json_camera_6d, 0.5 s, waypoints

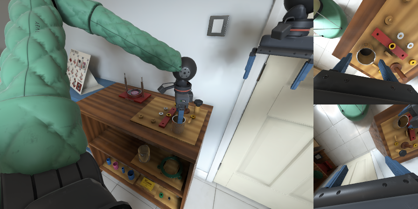R 347 -78 398, 0 84 54, -74 -36 57, 110. L 102 47 584, 0 84 54, 8 -54 84, 78. Camera 1260, 0 -84 -54
{"right": {"position": [0.347, -0.078, 0.398], "rotation": [-0.676, 0.398, -0.621, -0.737, -0.359, 0.572], "gripper": 0.110}, "left": {"position": [0.102, 0.047, 0.584], "rotation": [-0.997, -0.037, 0.067, 0.076, -0.537, 0.840], "gripper": 0.078}}

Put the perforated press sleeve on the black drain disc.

{"right": {"position": [0.347, -0.078, 0.397], "rotation": [-0.676, 0.398, -0.621, -0.737, -0.359, 0.572], "gripper": 0.110}, "left": {"position": [0.104, 0.073, 0.601], "rotation": [-0.997, -0.039, 0.067, 0.077, -0.537, 0.840], "gripper": 0.078}}
